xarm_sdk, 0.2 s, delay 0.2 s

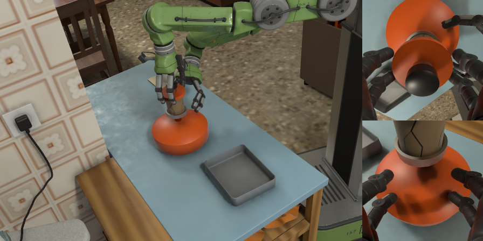R 620 17 100, 45 71 -54, 84 -54 -1, 75, tips 18 -45 147, 18 45 147, -18 45 147, -18 -46 147. L 651 67 203, 0 0 -100, -52 -85 0, 76, tips 19 46 147, 18 -46 147, -18 -46 147, -18 46 147. Base. Camera 762 1087 900, -9 -78 -62, -96 23 -14
right.set_servo_cartesian([620.1, 17.2, 100.5, -179.2, -57.0, 56.6])
right.set_gripper_position(504)
right.move_thumb(18.4, -45.3, 146.7)
right.move_index(18.4, 45.5, 146.7)
right.move_middle(-18.4, 45.2, 146.6)
right.move_ring(-18.4, -45.6, 146.6)
left.set_servo_cartesian([651.0, 66.7, 202.9, -179.9, 0.1, -31.3])
left.set_gripper_position(513)
left.move_thumb(18.8, 46.3, 146.6)
left.move_index(18.4, -45.8, 146.9)
left.move_middle(-18.4, -46.1, 146.7)
left.move_ring(-18.4, 45.8, 146.9)
base.move(0.0, 0.0, 0.0)

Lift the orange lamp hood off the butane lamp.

right.set_servo_cartesian([620.2, 18.9, 97.0, -180.0, -57.0, 57.1])
right.set_gripper_position(508)
right.move_thumb(18.4, -46.2, 147.0)
right.move_index(18.4, 46.0, 147.0)
right.move_middle(-18.4, 45.1, 146.7)
right.move_ring(-18.4, -43.1, 147.5)
left.set_servo_cartesian([651.5, 67.1, 204.5, -180.2, -0.2, -11.5])
left.set_gripper_position(361)
left.move_thumb(18.8, 39.5, 146.2)
left.move_index(18.4, -38.5, 146.9)
left.move_middle(-18.4, -38.1, 146.7)
left.move_ring(-18.4, 38.6, 146.9)
base.move(0.1, 0.1, 0.0)
